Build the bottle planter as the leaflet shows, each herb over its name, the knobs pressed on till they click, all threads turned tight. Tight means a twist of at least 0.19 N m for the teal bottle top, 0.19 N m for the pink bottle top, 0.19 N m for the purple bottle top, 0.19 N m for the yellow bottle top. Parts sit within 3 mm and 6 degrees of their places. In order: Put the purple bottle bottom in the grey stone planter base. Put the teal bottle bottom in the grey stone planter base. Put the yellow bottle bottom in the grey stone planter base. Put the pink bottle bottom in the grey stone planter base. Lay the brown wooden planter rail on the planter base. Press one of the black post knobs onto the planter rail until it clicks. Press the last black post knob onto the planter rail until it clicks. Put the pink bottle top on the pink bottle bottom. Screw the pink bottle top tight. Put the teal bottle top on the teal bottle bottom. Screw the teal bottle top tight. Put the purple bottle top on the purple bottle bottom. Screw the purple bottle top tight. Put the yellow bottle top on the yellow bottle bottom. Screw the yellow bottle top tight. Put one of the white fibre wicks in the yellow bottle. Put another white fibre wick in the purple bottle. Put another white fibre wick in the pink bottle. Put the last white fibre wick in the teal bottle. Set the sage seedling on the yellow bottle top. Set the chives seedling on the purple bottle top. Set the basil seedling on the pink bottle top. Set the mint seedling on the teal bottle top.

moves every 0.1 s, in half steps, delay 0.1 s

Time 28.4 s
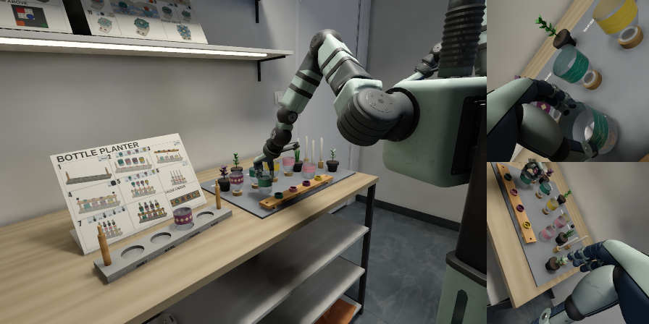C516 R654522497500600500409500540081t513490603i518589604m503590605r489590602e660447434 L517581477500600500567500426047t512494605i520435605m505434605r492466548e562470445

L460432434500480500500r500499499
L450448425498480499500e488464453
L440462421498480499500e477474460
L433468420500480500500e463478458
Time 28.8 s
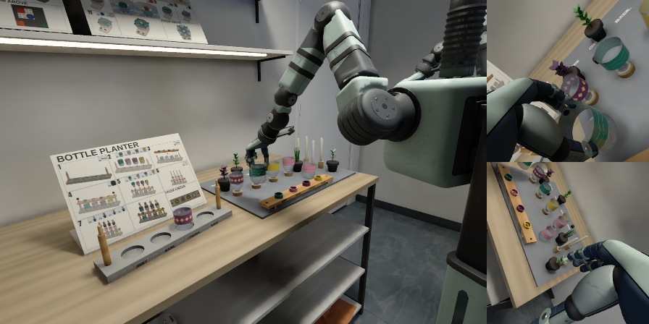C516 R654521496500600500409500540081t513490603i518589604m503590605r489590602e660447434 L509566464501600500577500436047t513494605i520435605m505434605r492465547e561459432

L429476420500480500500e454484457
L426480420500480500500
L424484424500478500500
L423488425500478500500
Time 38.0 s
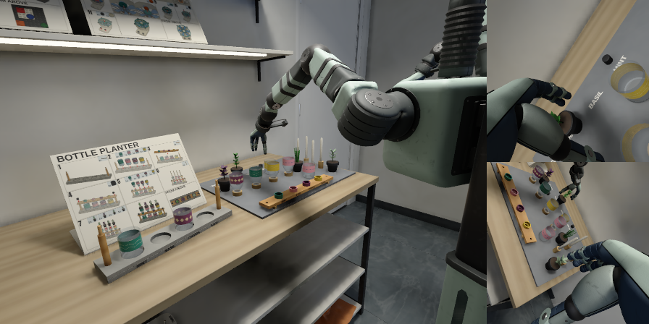C516 R654522496500600500409500540081t513490603i518589604m503590605r489590602e660447434 L518568529501600500548499413076t513505604i520416606m505416605r492466555e557481452

L555528576500520500500
L541534560502518501500
L529532539502512501500
L515518517501506498500
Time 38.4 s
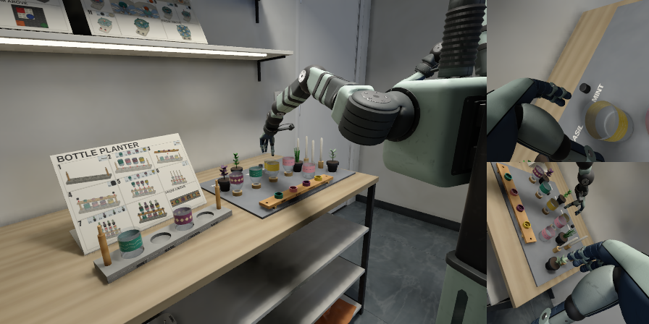C516 R654522497500600500409500540081t513490603i518589604m503590605r489590602e660447434 L528575544500600499536499407076t513505604i520416606m505416605r492466555e557495458

hold
hold
L499496497502500501500
L499498497
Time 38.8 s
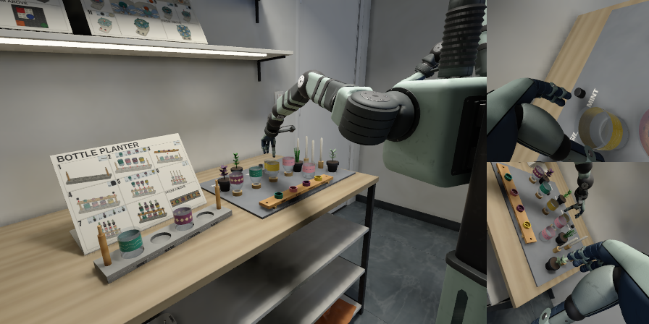C516 R654521496500600500409500540081t513490603i518589604m503590605r489590602e660447434 L529577545501600500534499406076t513505604i520416606m505416605r492466555e556499459

hold
hold
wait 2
L499498494
hold
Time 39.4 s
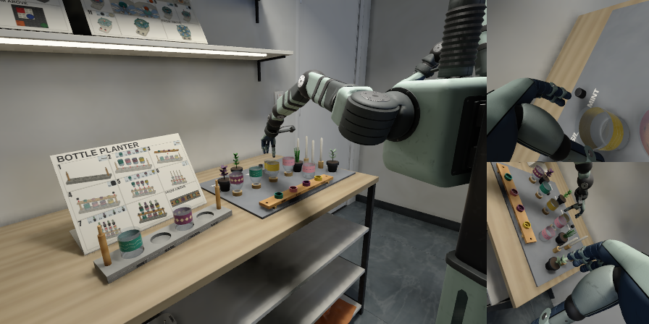C516 R654522496500600500409500540081t513490603i518589604m503590605r489590602e660447434 L529577545501600500534500406076t513505604i520416606m505416605r492466555e557498459

hold
hold
L501510498t500497500i500502500m500502500
L503524499t500495500i500504500m500505500
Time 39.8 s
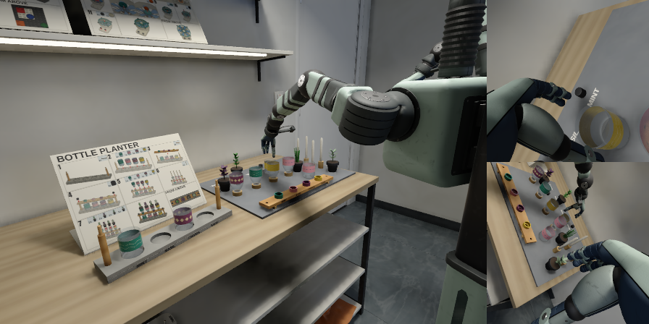C516 R654522496500600500409500540081t513490603i518589604m503590605r489590602e660447434 L529577545501600500534500406076t513505604i520416606m505416605r492466555e557498459

L503534499t500495500i500504500
L501534498t500495500i500504500m500505500
L499528497t500495500i500504500m500505500
L501524496t500495500i500504500m500505500
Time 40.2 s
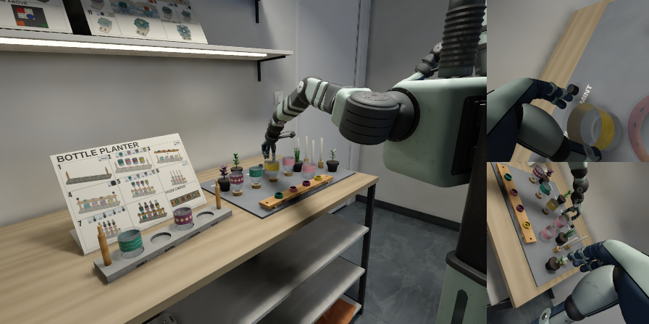C516 R654522496500600500409500540081t513490603i518589604m503590605r489590602e660447434 L529584545501600500534499406064t513499604i520422606m505422605r492466555e556503460

L501518496t500495500i500504500m500505500
L501510498t500495500i500504500m500505500
L501504498t500495500i500504500m500505500
Lt500496500i500504500m500505500
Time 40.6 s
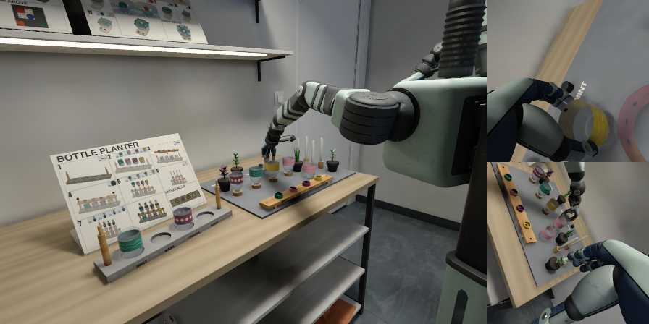C516 R654522496500600500409500540081t513490603i518589604m503590605r489590602e660447434 L529588546501600500534500406053t513493604i520427606m505428605r492466555e556506461

Lt500501500i500504500m500500499
Li500504500m500499500
Lt500495500i499500500m500502500
Lt500488500i499502500m500505500r500500498
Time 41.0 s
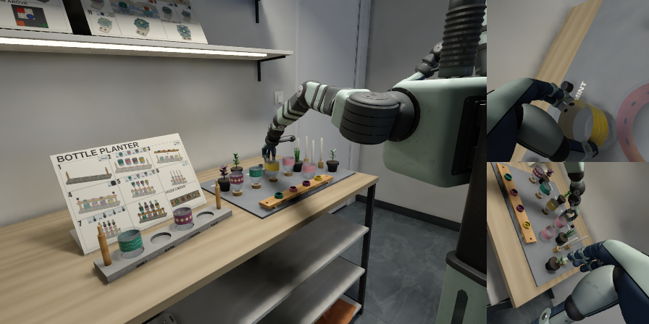C516 R654522496500600500409500540081t513490603i518589604m503590605r489590602e660447434 L530588545501600500534500406052t513494604i520430606m505429605r492466555e556506461

L499498497t501483499i499505500m500508499
Lr500500497
L499492497i500507499m500509498
L499462494500496500500r500500498
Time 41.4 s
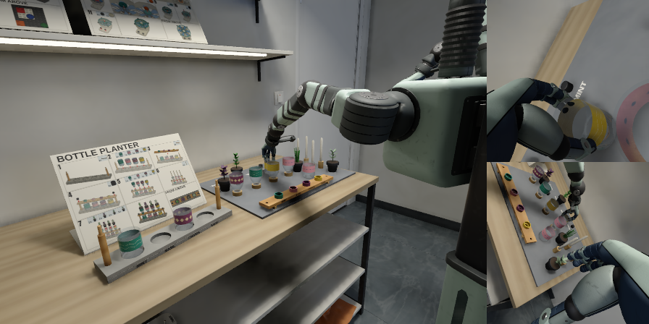C516 R654522496500600500409500540081t513490603i518589604m503590605r489590602e660447434 L529588545501600500534499406048t513490605i520430606m505430605r492466552e556506461

L497428491502494501500t500486498r500500498
L492408480502492501500m500508499r500500498
L482402466500490500500e513426477
L472408449498488499500r500499498e513424470
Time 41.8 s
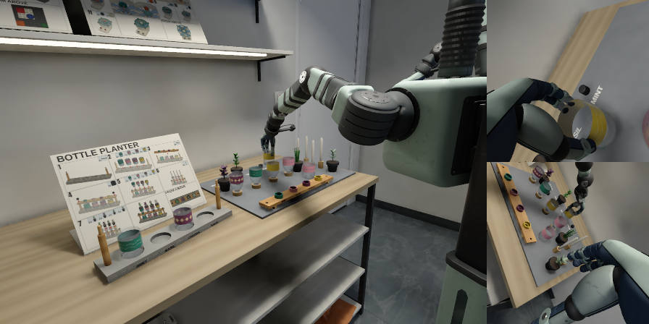C516 R654522496500600500409500540081t513490603i518589604m503590605r489590602e660447434 L528573543500600501539500408047t513490605i520431605m505430605r492466550e558495458

L464420436498488499500
L457434425500488500500
L452444418500488500500r500499499
L451452416500490500500
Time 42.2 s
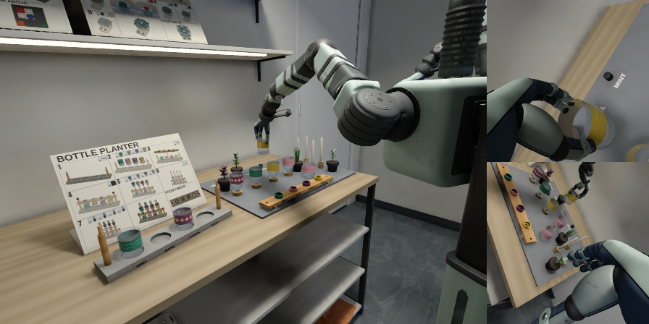C516 R654522496500600500409500540081t513490603i518589604m503590605r489590602e660447434 L518555527500600501548500412047t513490605i520431605m505430605r492465548e560474448

L449458412500490500500
L447464408498488499500r500499499
L447470411498488499500
L447472408500488500500
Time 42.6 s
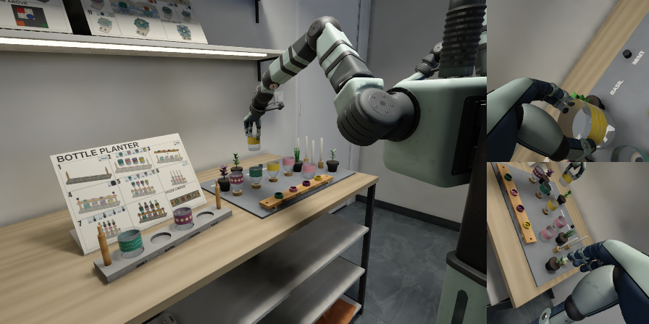C516 R654521496500600500409500540081t513490603i518589604m503590605r489590602e660447434 L508548510501600500554500416047t513490605i520431605m505430605r492464547e559466440

L447474408500488500500
L445476407498488499500
L445478407498488499500
L447482408500488500500
